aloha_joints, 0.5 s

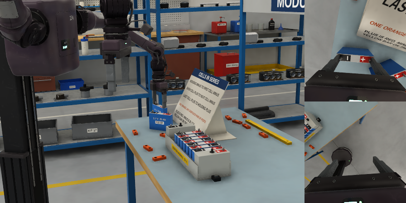R joints 152 55 -148 101 -83 30 121, 454 -378 417, 0 0 -100, 0 -100 0, 110. L joints 83 84 -121 70 -53 11 -59, 334 631 97, 0 0 -100, 66 -75 0, 95. Torso joints 917. Base. Camera 808 -1437 638, -23 94 -24, 97 23 -3
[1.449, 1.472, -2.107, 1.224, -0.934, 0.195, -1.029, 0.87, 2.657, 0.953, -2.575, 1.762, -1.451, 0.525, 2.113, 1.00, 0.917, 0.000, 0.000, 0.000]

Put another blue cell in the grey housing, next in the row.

[1.579, 1.584, -1.980, 1.329, -1.174, 0.090, -1.086, 0.78, 2.661, 0.959, -2.579, 1.763, -1.452, 0.523, 2.108, 1.00, 0.918, 0.000, 0.000, 0.000]
